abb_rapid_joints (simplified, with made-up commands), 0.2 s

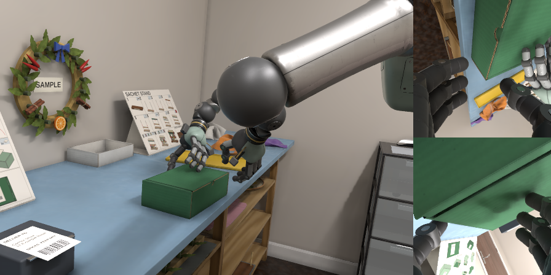R joints 81 21 -127 54 -8 49 0, 656 -58 84, -5 74 -67, -89 27 36, 81, tips 0 -50 145, 23 56 146, 0 48 146, -23 48 146. L joints 55 41 -86 123 -34 -46 -53, 468 -12 126, 47 -48 -74, 85 1 53, 37, tips 0 30 145, 23 -24 147, 0 -24 147, -23 -24 147. Torso joints 830. Base. Camera 154 953 391, 38 -91 -18, -91 -40 8
T_ROB_R: MoveAbsJ [81.4,21.4,-127.3,53.8,-8.4,48.6,0.3], v10, fine, tool0;
T_ROB_R: g_MoveTo 80.7;
T_ROB_R: Set_thumb [0.0,-50.5,144.8];
T_ROB_R: Set_index [23.0,55.7,145.7];
T_ROB_R: Set_middle [0.0,48.0,146.3];
T_ROB_R: Set_ring [-23.0,48.1,146.4];
T_ROB_L: MoveAbsJ [54.6,41.0,-85.8,123.0,-34.4,-46.4,-53.2], v10, fine, tool0;
T_ROB_L: g_MoveTo 36.7;
T_ROB_L: Set_thumb [0.0,30.2,145.1];
T_ROB_L: Set_index [23.0,-24.2,146.6];
T_ROB_L: Set_middle [0.0,-24.3,146.6];
T_ROB_L: Set_ring [-23.0,-24.4,146.8];
Set_torso [830.5];
Set_base [0.0,0.0,0.0];

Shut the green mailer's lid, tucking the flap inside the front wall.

T_ROB_R: MoveAbsJ [81.3,21.3,-128.1,53.7,-7.6,48.6,-1.5], v20, fine, tool0;
T_ROB_R: g_MoveTo 79.3;
T_ROB_R: Set_thumb [0.0,-49.5,144.9];
T_ROB_R: Set_index [23.0,49.7,146.5];
T_ROB_R: Set_middle [0.0,47.1,146.3];
T_ROB_R: Set_ring [-23.0,47.3,146.4];
T_ROB_L: MoveAbsJ [54.6,40.9,-85.8,123.1,-34.5,-46.4,-53.1], v10, fine, tool0;
T_ROB_L: g_MoveTo 33.4;
T_ROB_L: Set_thumb [0.0,26.9,144.7];
T_ROB_L: Set_index [23.0,-24.0,146.6];
T_ROB_L: Set_middle [0.0,-23.8,146.9];
T_ROB_L: Set_ring [-23.0,-24.6,146.7];
Set_base [-0.1,-0.1,0.0];
